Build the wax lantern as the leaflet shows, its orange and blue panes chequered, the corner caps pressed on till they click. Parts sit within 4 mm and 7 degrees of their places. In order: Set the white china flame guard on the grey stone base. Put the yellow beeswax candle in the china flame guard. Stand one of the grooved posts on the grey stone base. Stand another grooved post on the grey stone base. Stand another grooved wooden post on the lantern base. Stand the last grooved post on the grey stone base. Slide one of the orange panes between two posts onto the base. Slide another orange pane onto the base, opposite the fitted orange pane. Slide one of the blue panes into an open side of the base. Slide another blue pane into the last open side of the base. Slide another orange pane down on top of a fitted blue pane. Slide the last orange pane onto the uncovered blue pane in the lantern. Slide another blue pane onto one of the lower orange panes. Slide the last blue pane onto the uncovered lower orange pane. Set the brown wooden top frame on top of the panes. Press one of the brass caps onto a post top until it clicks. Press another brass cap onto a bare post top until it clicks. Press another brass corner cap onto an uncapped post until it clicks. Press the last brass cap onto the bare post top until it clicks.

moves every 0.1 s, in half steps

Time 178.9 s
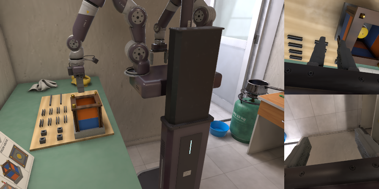C524 R528590581500600500406500467094e560481547 L424596478500600499540499408028e463482487

L499534601503484501500
L497534602503482501500
L497534602503482501500
L497534602503482501500
L497536602503482501500
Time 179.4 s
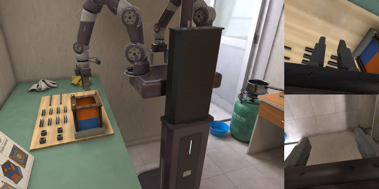C524 R528590581500600500406500467094e560481547 L422604503500600499553499415028e454487500

L499536601503484501500
L498534599503484501500
L498534599503482501500
L499536601503482501500
L497540597503482501500
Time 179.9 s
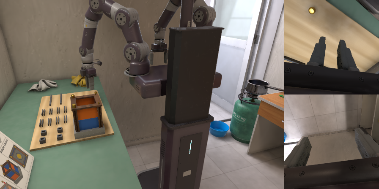C524 R528590581500600500406500467094e560481547 L420615533500600499568499426028e448497518

L498548586503482501500
L500552567503484501500
L500544540503488501500
L502530517503492501500
L504516503
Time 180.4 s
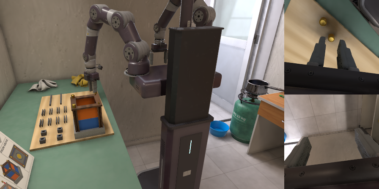C524 R527590581500600500406500467094e560481547 L419627548500600499577499436028e444508530

hold
L502498499
hold
L502500499
L502510499
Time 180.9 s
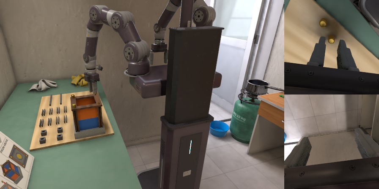C524 R528590581500600500406500467094e560481547 L419629548500600500577500436028e444509530

L500522500
L500526500
L502526499
L502514499
hold
